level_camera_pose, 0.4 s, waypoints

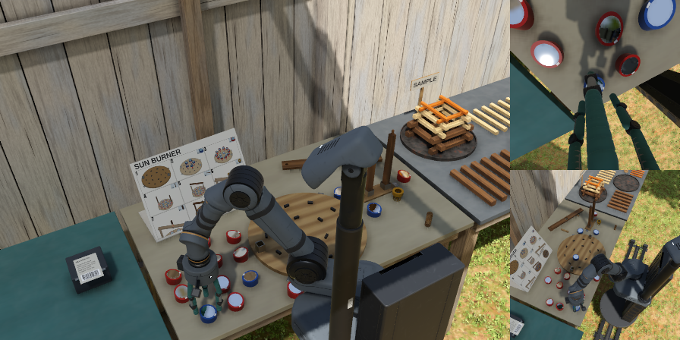R -205 1345 1059, 1 100 0, 79 -1 62, 66. Base. Camera 1409, -3 62 79, 100 4 0
R449836515501600500579499562066 B500500500

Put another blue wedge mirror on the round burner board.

R449848515500600500579500562066
